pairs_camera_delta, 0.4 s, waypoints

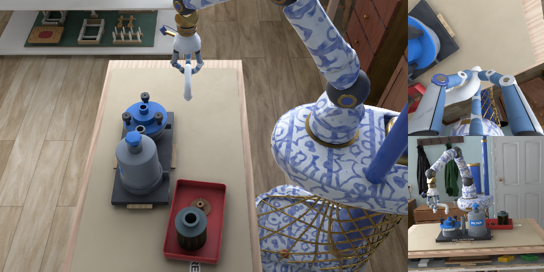R -54 -228 1291, -1 62 79, 88 -37 30, 17, tips 0 -17 146, 11 6 145, -16 10 146. Base. Camera 1874, 0 -62 -78

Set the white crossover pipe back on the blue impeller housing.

position x=-82 y=+45 z=-67 rotation rx=-0.2 ry=+0.0 rz=+0.0 grip=-14 thumb thumb_x=+0 thumb_y=+20 thumb_z=-11 index index_x=-21 index_y=-13 index_z=-14 middle middle_x=+26 middle_y=-15 middle_z=-17
